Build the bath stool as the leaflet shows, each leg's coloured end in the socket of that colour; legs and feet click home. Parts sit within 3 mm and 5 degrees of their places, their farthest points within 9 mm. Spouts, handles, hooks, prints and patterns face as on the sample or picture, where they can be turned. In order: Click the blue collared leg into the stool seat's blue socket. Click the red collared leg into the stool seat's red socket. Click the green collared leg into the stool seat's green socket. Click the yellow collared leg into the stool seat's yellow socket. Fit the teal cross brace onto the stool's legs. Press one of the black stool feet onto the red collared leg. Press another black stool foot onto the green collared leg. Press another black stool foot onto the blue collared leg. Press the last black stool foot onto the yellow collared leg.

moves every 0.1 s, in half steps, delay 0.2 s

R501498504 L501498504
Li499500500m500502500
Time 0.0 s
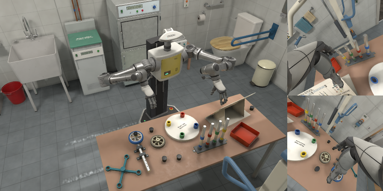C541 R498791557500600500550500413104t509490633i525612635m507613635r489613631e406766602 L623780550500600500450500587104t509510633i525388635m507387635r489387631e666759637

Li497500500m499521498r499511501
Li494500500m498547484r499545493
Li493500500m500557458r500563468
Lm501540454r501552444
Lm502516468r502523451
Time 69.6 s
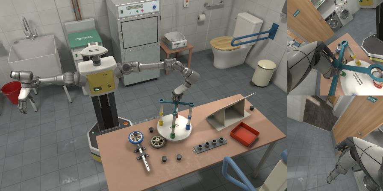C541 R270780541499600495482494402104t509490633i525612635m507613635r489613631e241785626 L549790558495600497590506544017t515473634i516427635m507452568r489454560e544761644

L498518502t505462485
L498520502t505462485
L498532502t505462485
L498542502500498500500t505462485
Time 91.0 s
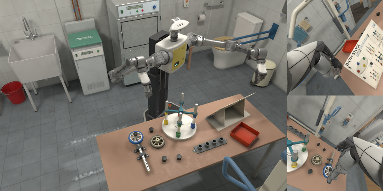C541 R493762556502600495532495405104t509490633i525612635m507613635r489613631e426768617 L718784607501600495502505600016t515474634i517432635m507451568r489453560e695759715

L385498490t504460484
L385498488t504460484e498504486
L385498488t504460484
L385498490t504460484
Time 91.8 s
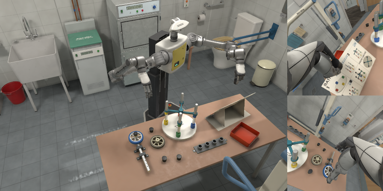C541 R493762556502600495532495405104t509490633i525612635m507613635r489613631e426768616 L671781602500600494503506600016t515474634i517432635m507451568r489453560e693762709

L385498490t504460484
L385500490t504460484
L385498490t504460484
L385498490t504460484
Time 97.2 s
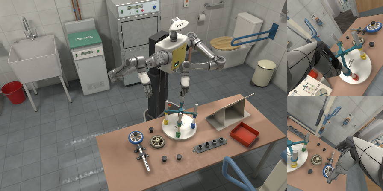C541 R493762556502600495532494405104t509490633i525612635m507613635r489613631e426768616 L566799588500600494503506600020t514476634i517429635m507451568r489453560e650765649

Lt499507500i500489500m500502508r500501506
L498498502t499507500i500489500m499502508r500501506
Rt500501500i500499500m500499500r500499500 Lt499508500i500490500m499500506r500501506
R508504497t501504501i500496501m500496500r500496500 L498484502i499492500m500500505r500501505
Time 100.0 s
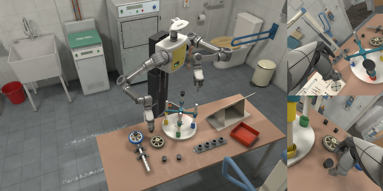C541 R499855551501600495515495401062t512512634i525590636m506590635r489590631e438807645 L591780584501600495486505599041t512489634i516410635m507453580r489456571e663748657

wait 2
R500508502t500502500i500498500m500497500r500498500
R500520502t501505500i500495500m500495500r500495500
R500534502m500495500r500495500
R499542504t501504500i500495500m500495500r500495500e516520512
R501540504t501504500i500495500m500495500r500495500
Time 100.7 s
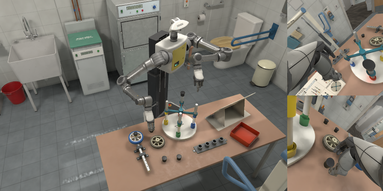C541 R499858551500600495515495401056t513515634i525586636m506586635r489587631e439808645 L591780584501600495486505599041t512489634i516410635m507453580r489456571e663748657

R500532502t501504500i500495500m500495500r500495500
R500520502t501504500i500494500m500495500r500495500
R498512502t501504500i500494500m500495500r500495500
Rt501504500i500494500m500495500r500495500
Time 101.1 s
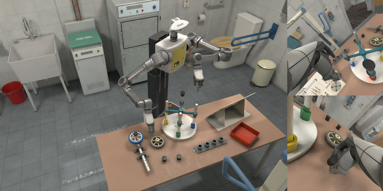C541 R499866551500600495515495401045t513519634i525580636m506580635r489581631e441811647 L591780584501600495486505599041t512489634i516410635m507453580r489456571e663748657

Rt501504500i500494500m500495500r500495500
Rt501504500i500494500m500495500r500495500
Rt501504500i500494500m500495500r500495500
Rt501504500i500494500m500495500r500495500
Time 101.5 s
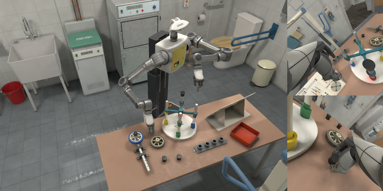C541 R499867551500600495515495401033t514524634i525572636m506574635r489574631e441811648 L591780584501600495486505599041t512489634i516410635m507453580r489456571e663748657

Rt500499500i500499500m500495500r500495500
R500498502t501508498i499495498m500498499r500494500
Rt502525493i498487495m500495497
Rt504538486i497480492m500491495
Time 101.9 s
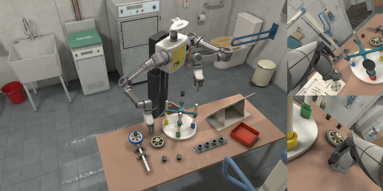C541 R499867551500600495515495401029t514524634i525569636m506569636r489568631e441811647 L591780584501600495486505599041t512489634i516410635m507453580r489456571e663748657

Rt504539484i497478491m500489495
Rt504538485i497476491m500487495r500498500
Rt504537485
R500494502t504537485i497476490
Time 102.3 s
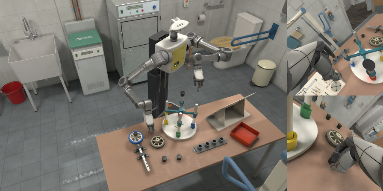C541 R499867551500600495515495401024t515529633i525568635m506570635r489564631e441811647 L591780584501600495486505599041t512489634i516410635m507453580r489456571e663748657

R500480502t504537485
R500458502t504537485
R498430502500496500500t504537485e479472485
R500406502500492500500t504537485e470458476
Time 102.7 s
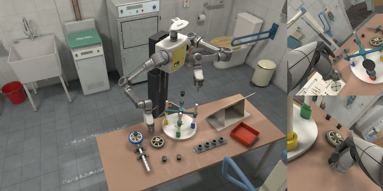C541 R499865551501600495515495401024t515529633i526568636m507570635r489563631e440810647 L591780584501600495486505599041t512489634i516410635m507453580r489456571e663748657

R502390502500488500500t504537485e462444467
R508384499500486500500t504537485e463438457
R515384496500484500500t504537485e468438448
R525384492500482500500t504537485e476442437
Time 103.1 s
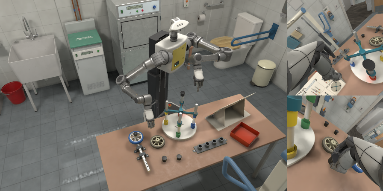C541 R500846551501600495521495402024t515529633i526568636m507570635r489563631e433800641 L591780584501600495486505599041t512489634i516410635m507453580r489456571e663748657

R537386490500482500500t504537485
R544390487500484498500t504537485
R550394484500484498500t504537485
R554398483500484500500t504537485
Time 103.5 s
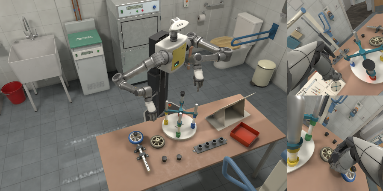C541 R505823549501600495532495406024t515529633i526568636m507570635r489563631e430788627 L591780584501600495486505599041t512489634i516410635m507453580r489456571e663748657

R558400483500484500500t504537485e519448400
R562402482500484500500t504537485e525448401
R568404479500484498500t504537485
R573410476500484498500t504537485
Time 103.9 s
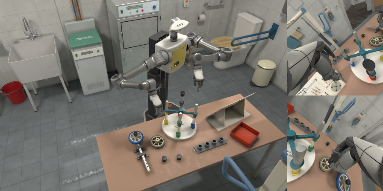C541 R517802545502600495543495410024t515529633i526568636m507570635r489563631e432777607 L591780584501600495486505599041t512489634i516410635m507453580r489456571e663748657

R581422475500482500500t504537485
R591436471500482500500t504537485
R600462468500484498500t504537485
R602486468500484498500t504537485
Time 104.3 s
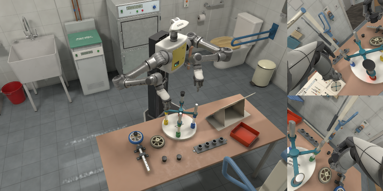C541 R532785539502600496553495416024t515529633i526568636m507570635r489563631e441762587 L591780584501600495486505599041t512489634i516410635m507453580r489456571e663748657

R585514474498488498500t504537485
R562532482498492498500t504537485
R533538493t504537485
R514530498t504537485
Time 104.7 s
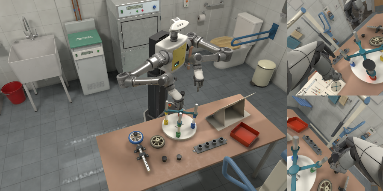C541 R551784533502600496561496421024t515529633i526568636m507570635r489563631e452746576 L591780584501600495486505599041t512489634i516410635m507453580r489456571e663748657

R502522502t504537485
R500514502t504537485
Rt504537485e500500500
Rt504537485
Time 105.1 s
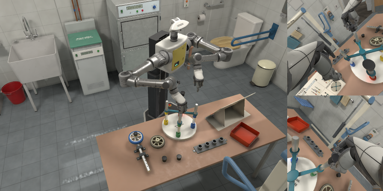C541 R554790532503600496562495422024t515529633i526568636m507570635r489563631e453746575 L591780584501600495486505599041t512489634i516410635m507453580r489456571e663748657

R499498504t504537485
R499498504t504537485
Rt503537485
R499502504t503537485
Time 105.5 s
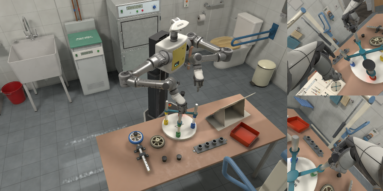C541 R555791532503600496562495422024t515529633i526568636m507570635r489563631e453746575 L591780584501600495486505599041t512489634i516410635m507453580r489456571e663748657

R499504504t503537485
R499508504t503537485
R499512504t503537485
R499516504t503537485
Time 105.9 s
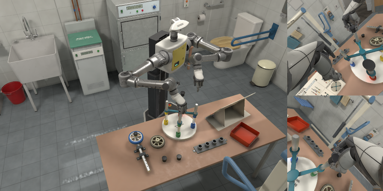C541 R554792532503600496562495422024t515529633i526568636m507570635r489563631e452746575 L591780584501600495486505599041t512489634i516410635m507453580r489456571e663748657

R501518504t503537485
R501522504t503537485
R501524504t503537485
R499524504t503537485
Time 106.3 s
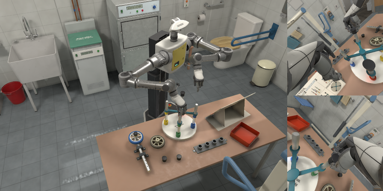C541 R554795532503600496562495422024t515529633i526568636m507570635r489563631e452747575 L591780584501600495486505599041t512489634i516410635m507453580r489456571e663748657

R499522504t503537485e504500497
R499520504t503537485e504498497
R498520502t503537485e504500497
R498514502t503537485i496477491e498506500
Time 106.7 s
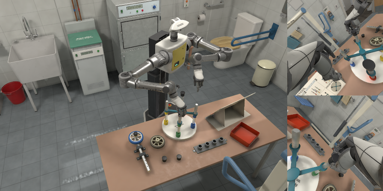C541 R555799532504600495562494422024t515529633i526568635m507570635r489563631e452747575 L591780585501600495486505599041t512489634i516410635m507453580r489456571e663748657

R498504502t504538484m500487495e500500500
R496498503t504538484
R496494503t504538485
R498494502t504538484
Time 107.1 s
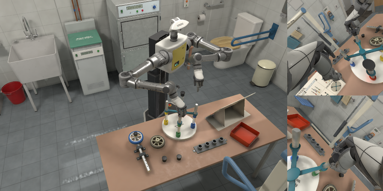C541 R555800532504600496562494422024t515529633i525568635m506570635r489563631e452747575 L591780584501600495486505599041t512489634i516410635m507453580r489456571e663749657

R499494504t504538484
Rt504538484
Rt504538484
Rt503529490i498482493m500490496
R501496504t501510498i499494498m500497499
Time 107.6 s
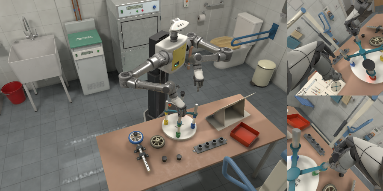C541 R554799532504600496562494422024t515529634i525568635m507571635r489563631e452747575 L591780584501600495486505599041t512489634i516410635m507453580r489456571e663748657

R501498504t500499500i499500500m500501500
Ri499501500r500501500
Ri500501500m500501500r500502500
Rt500500499i500501500r500502500
Rt500498500i500503500m500502500r500504500
Rt499495500i499509500m500507500r500508500
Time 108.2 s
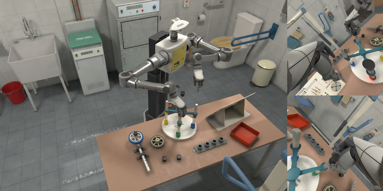C541 R555799532503600496562495422029t515526634i525570636m506573636r489564631e452747575 L591780584501600495486505599041t512489634i516410635m507453580r489456571e663748657

Rt499493500i500511499m500510499r500514500
Rt499492500i500511499m500510499
Rt499492500i500510500m500510500r500513500
Rt499493500i500509500m500508500r500513500
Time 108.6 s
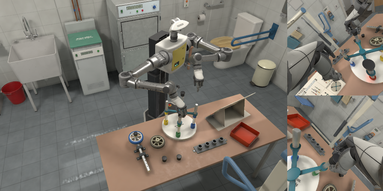C541 R555799532503600496562495422044t514520634i525580635m506581635r489575631e452747575 L591780584501600495486505599041t512489634i516410635m507453580r489456571e663748657

Rm500504500
hold
R498492502 L499492504
R498476502 L499476504
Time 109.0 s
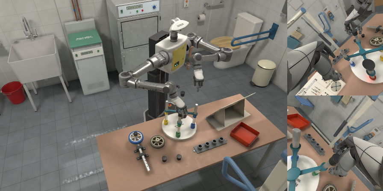C541 R555799532503600496562495422061t512513634i525590635m507590635r489590631e452747575 L591780584501600495486505599041t512489634i516410635m507453580r489456571e663748657

R496454501500502500500 L503454504
R491430493500506500500 L513428504
R482424475500510500500 L533418507
R465446445500516500500 L569438511
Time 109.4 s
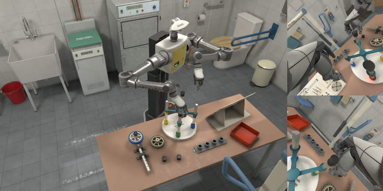C541 R554793532503600496561495421061t512512634i525590635m507590635r489590631e452746575 L591774584501600495486505599041t512489634i516410635m507453580r489456571e663743657

R451478419500522500500 L599466513
R443504408500524500500 L616488514
R443522408498524502500 L618496514
R444542414498524502500 L616498516
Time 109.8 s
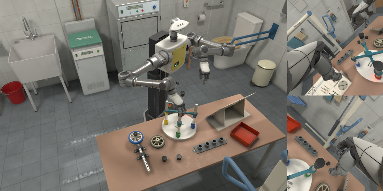C541 R547785519504600496551495414061t512512634i525590635m507590635r489590631e452746576 L606763586501600495486505599041t512489634i516410635m507453580r489456571e673741667

R447556421498524500500 L610498517500500498500
R452572429498524500500 L596498515
R457582434498524500500 L577498510
R460588438498524500500 L554500508
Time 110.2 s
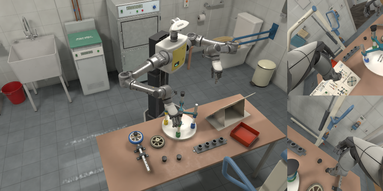C541 R536794501503600496536495407061t512512634i525590635m507590635r489590631e453748575 L629763589501600494486506599041t512489634i516410635m507453580r489456571e683744681

R463592443498524500500 L533498505
R466596449496524501500e522562482 L519498505
R468598452496524501500e524578484 L511498504
R474604462498522502500e528584485
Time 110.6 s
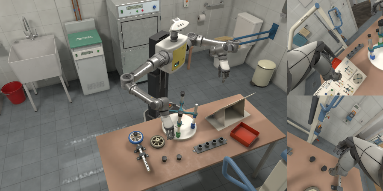C541 R528812488502600496520496402061t512512634i525590635m507590635r489590631e456755572 L639763589501600495486506599041t512489634i516410635m507453580r489456571e686745685

R479608469498522502500
R486612478498524500500
R492606487498522500500
R497592496498516500500 L501498504
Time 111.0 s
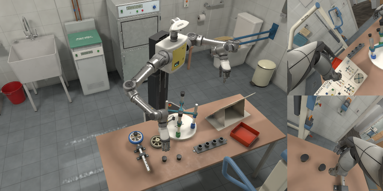C541 R523833480500600496504496400061t512512634i525590635m507590635r489590631e461770569 L640763590501600495486506599041t512489634i516410635m507453580r489456571e686745686

R498572502498510500500e525558502
R501548504
R501530504
R500516502
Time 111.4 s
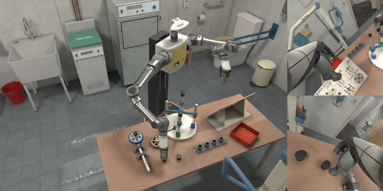C541 R522851478500600496494496400061t512512634i525590635m507590635r489590631e466781570 L641763590501600495486506599041t512489634i516410635m507453580r489456571e686745686

R500510502
hold
hold
hold
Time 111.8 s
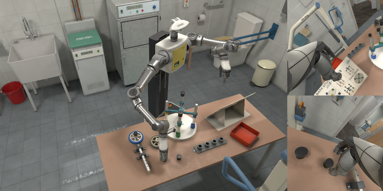C541 R522855478500600495494495400061t512512634i525590635m507590635r489590631e467783570 L641763590501600495486505599041t512489634i516410635m507453580r489456571e686745686

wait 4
R500506502t501503500i500497500m500498500r500498500
R500518502t501506500i500494500m500495500r500495500
R501534504
R501542504t501505500i500495500m500495500r500495500
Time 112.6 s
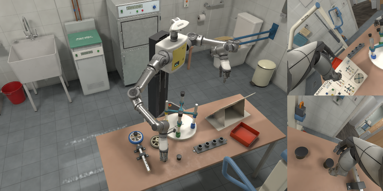C541 R522856478500600495494495400059t513514634i525589635m507589635r489589631e467784570 L641763590501600495486506599041t512489634i516410635m507453580r489456571e686745686

R499542504i500495500m500496500r500495500
R498532502t500503500m500496500r500495500
R498518502t500503500i500496500m500496500r500495500
R501510504i500496500m500496500r500495500
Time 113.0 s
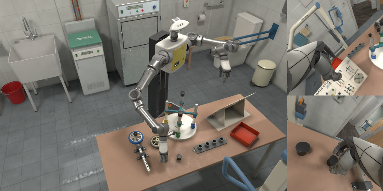C541 R522865478500600495494495400046t514519634i525581635m506582635r489582631e469788570 L641763590501600495486505599041t512489634i516410635m507453580r489456571e686745686

Rt500503500i500496500m500496500r500495500
Rt500503500i500496500m500496500r500495500
Rt500503500i500496500m500496500r500495500
Rt500503500i500496500m500496500r500495500
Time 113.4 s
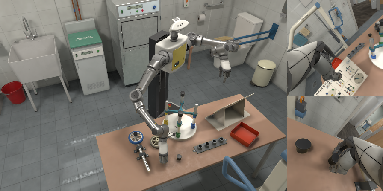C541 R522867478500600495494495400038t514523634i525577635m506577635r489576631e470789570 L641763590501600495486506599041t512489634i516410635m507453580r489456571e686745686

Rt500503500i500496500m500496500r500495500
Rt500503500i500496500m500496500r500495500
Rt500503500i500496500m500496500r500495500
Rt500499500i500501500m500501500r500498500
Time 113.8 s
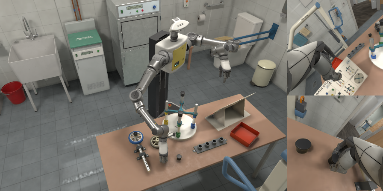C541 R522867478500600495494495400030t514526634i525572635m506572635r489570631e470789570 L641763590501600495486505599041t512489634i516410635m507453580r489456571e686745686

Rt501515497i499494498m500497499
Rt503530491i498486495m500493497
Rt504539484i497479492m500488495
Rt503533487i498480493
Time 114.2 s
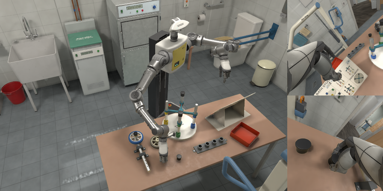C541 R522867478500600495494495400027t515528634i525571635m506572635r489567631e470789570 L641763590501600495486505599041t512489634i516410635m507453580r489456571e686745686

R500494502t502525492i498483495m499489496r500499500
R500478502t502524492
R500458502t502525492e493486497
R500428502498496500500t502525492e483468497
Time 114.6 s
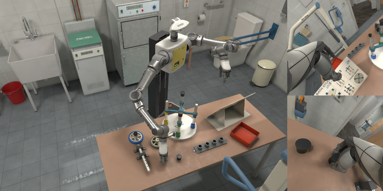C541 R522867478500600495494495400025t515530634i525570635m506572635r489566631e470788570 L641763590501600495486505599041t512489634i516410635m507453580r489456571e686745686

R501406504500492500500t502525492e477452496
R503388508500490500500t502528490i498483494m500489496e473434494
R508384513500488500500t502532488i498481493m500488496e477434494
R516384522500486500500t503535486i498479492m500487495
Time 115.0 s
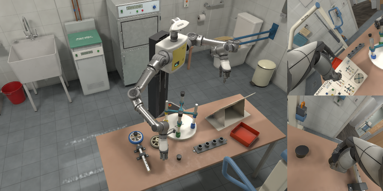C541 R522852478500600494497494400025t515529634i524570635m506572635r489566631e464778570 L641763590501600495486505599041t512489634i516410635m507453580r489456571e686745686

R523386529502486500500t503537485i498478492m500486495
R533392541502486500500t503537485
R542400550500486500500t503536485e490442500
R550406559500486500500t503536485
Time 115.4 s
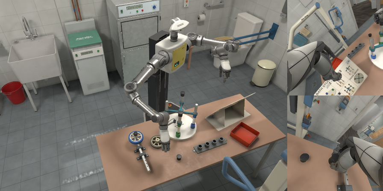C541 R526829483500600494507494400025t515530634i525570635m506572635r489566631e459763570 L641763590501600495486505599041t512489634i516410635m507453580r489456571e686745686

R552412563502486500500t503536485
R553414565502486500500t503536485m500485494
R555414566502486500500t502534486i497482493m500482493r500499500e507456495
R555416568502486500500t501529488i499490497m500478492r500488495e509462494
